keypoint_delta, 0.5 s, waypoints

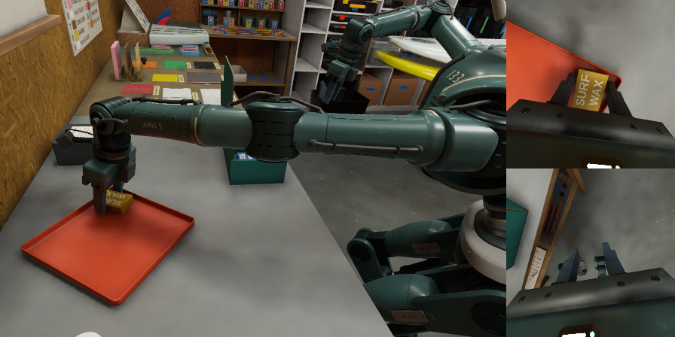R 277 311 934, -15 98 8, 60 3 80, 40. L -279 438 511, -22 97 4, 20 1 98, 53. Base. Camera 460, 5 54 84, 100 -9 0

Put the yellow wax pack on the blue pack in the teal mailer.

R500500500 L502496501497498493500499511 B500500500
